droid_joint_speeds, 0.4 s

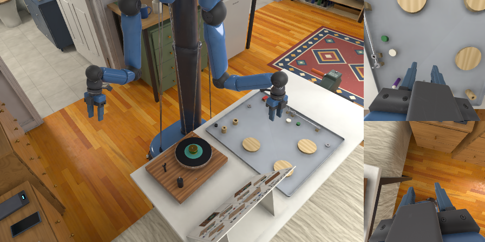R joints 6 10 121 0 -108 0, 525 -259 193, 38 -4 -92, -10 -100 0, 50. L joints 75 3 116 2 -111 -26, 188 583 111, 7 12 -99, 74 -67 -2, 37. Torso joints 727. Base. Camera 1207 511 1109, -62 -28 -73, -34 94 -6

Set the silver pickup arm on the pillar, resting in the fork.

[0.00, 0.00, 0.00, 0.00, 0.00, 0.00, 0.47, 0.52, 0.37, -0.56, -0.04, -0.03, -0.21, 0.61, 0.000, 0.000, 0.000, 0.000]
